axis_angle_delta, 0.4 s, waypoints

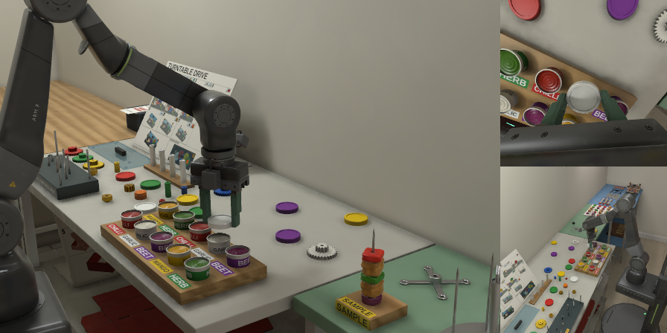R 499 -74 92, 0 0 -100, 61 -79 0, 56. Base. Camera -24 -1276 629, 42 85 -31, 89 -45 -2

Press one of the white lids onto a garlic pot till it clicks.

position: -0.9 -1.3 -0.2; rotation: -0.36 0.69 -0.63 0.4; gripper: 4.6
base: 0.0 0.0 0.0
